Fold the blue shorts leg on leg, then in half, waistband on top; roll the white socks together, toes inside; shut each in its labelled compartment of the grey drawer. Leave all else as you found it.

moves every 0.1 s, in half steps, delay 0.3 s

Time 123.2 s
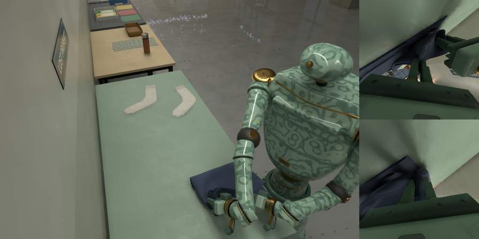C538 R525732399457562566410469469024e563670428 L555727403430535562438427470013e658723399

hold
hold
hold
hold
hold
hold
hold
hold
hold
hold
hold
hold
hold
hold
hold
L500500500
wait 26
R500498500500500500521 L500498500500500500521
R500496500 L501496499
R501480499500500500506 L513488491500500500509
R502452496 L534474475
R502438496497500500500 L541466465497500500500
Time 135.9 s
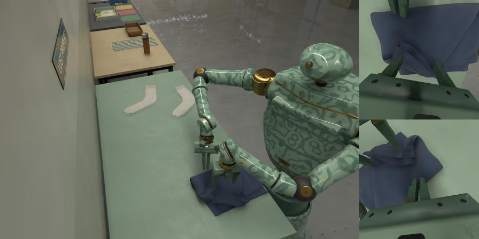C538 R522727436496586449400500508006e524655532 L540724415498600503600502509080e603686379

R502504493496500501504 L491508511499514501500
R501500499499500501497
hold
hold
hold
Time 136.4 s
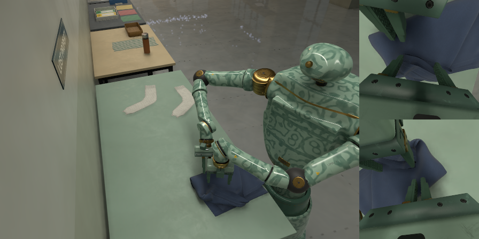C538 R522729433497582443400500505010e524657531 L535728420500600500599500486080e600684386

hold
R491502502492498500500 L506502513499506499500
R481506503484496501500 L509508525499510499500
R481510503482496500500 L507512526499512499500
R489512502482496500500 L506514519500512500500
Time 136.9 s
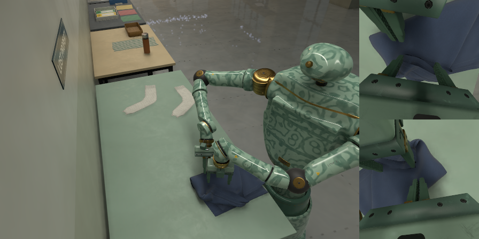C538 R522729433497582443400500505005e524657531 L535728420499600501599501486080e600684386

R496514501 L505518509500508500500
R499514499496500501497 L503524500
R501514499 L501528499
R501514501500500500507 L500528500
L501516501
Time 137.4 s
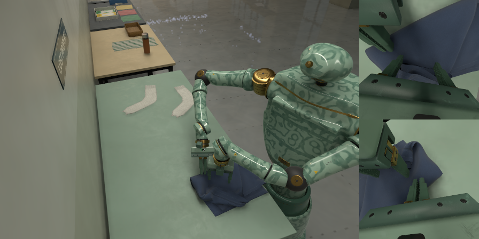C538 R519732433499574432400500502005e526658534 L537732425500600500597500476080e600686389

R500502500
hold
L500500500
hold
hold
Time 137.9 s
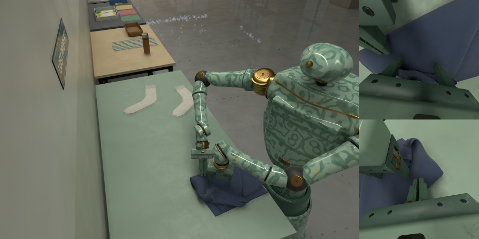C538 R519735433499573432400500502004e525660533 L537737425501600500597499476080e601688390

hold
hold
R500502500
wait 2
R501502501
hold
R500502500
hold
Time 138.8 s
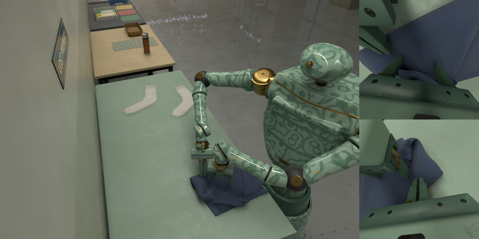C538 R519736433499573432400500502004e525660533 L537737425501600500597499476080e601688390

R501502499
hold
hold
R500502500
hold
hold
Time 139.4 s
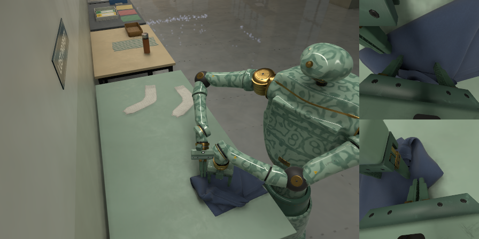C538 R519736433499573432400500502004e525660533 L537737425501600500597499476080e601688390

R501502501 L500498494
L501498489500498500500
L501500486500496500500
R500502500 L501500486500494500500
L501498486501494501500
L502498485500496503500
R500504500 L501500483500496500500
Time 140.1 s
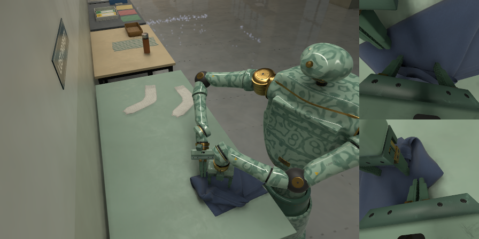C538 R519736433499573432400500502004e525660533 L537737423501600500598499478080e601688389

L501500483500494500500
R501502501 L501500483500494500500
L502500482500494500500
L501498483500494500500
R500504500 L501498483500492500500
